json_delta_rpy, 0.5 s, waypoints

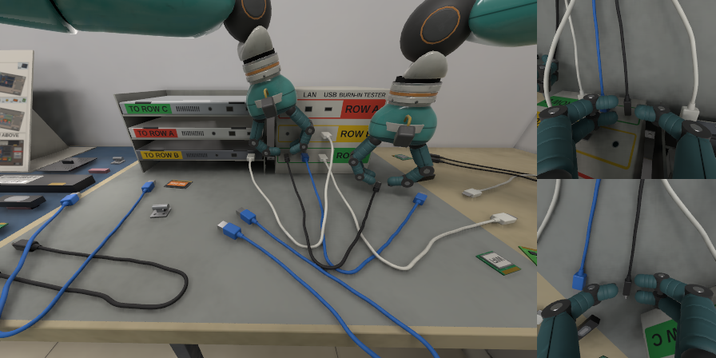R 500 -219 21, 6 -3 -100, 45 90 0, 20, tips 0 -19 130, 12 18 131, -12 18 130. L 556 -37 62, 11 -30 -95, 12 95 -28, 19, tips 0 19 129, 12 -18 130, -12 -18 130. Base. Head 0 29. Camera 194 0 197, 88 0 -48, 0 -100 0

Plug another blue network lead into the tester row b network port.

{"right": {"position": {"x": -28.6, "y": 3.3, "z": 101.5}, "rotation": {"roll": 0.1, "pitch": -0.1, "yaw": 0.7}, "grip": 0.14, "thumb": {"thumb_x": 0.0, "thumb_y": 0.3, "thumb_z": -0.2}, "index": {"index_x": 0.0, "index_y": 0.6, "index_z": 0.0}, "middle": {"middle_x": 0.0, "middle_y": -1.0, "middle_z": 0.0}}, "left": {"position": {"x": -38.2, "y": 7.0, "z": 92.6}, "rotation": {"roll": 1.2, "pitch": 0.3, "yaw": 0.0}, "thumb": {"thumb_x": 0.0, "thumb_y": 0.3, "thumb_z": 0.3}, "index": {"index_x": 0.0, "index_y": -0.1, "index_z": -0.2}, "middle": {"middle_x": 0.0, "middle_y": 0.3, "middle_z": 0.0}}, "head": {"pan": -0.2, "tilt": 0.0}}
